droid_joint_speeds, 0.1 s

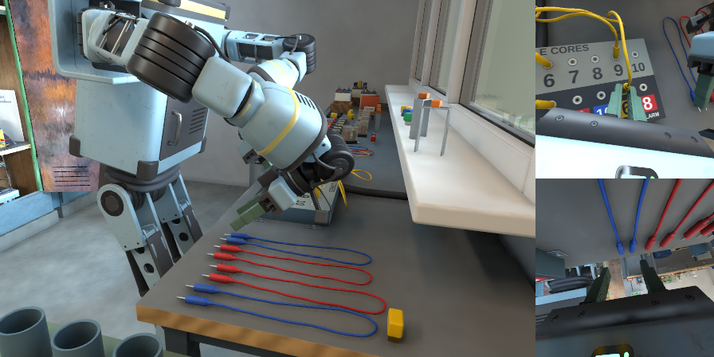R joints 97 42 -117 83 116 -103 31, 339 -323 48, -77 -11 -63, 13 -99 1, 52. L joints 100 -9 -115 104 38 -75 107, 380 -142 66, 60 -24 -76, -39 -92 -1, 11. Torso joints 495. Base. Camera 558 -946 347, -25 92 -32, 96 26 2

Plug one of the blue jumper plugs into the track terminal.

[-0.09, 0.11, 0.10, -0.11, 0.11, 0.07, -0.32, 0.84, -0.01, -0.09, -0.11, -0.15, 0.13, 0.16, 0.00, 1.00, 0.001, 0.000, 0.000, 0.00]
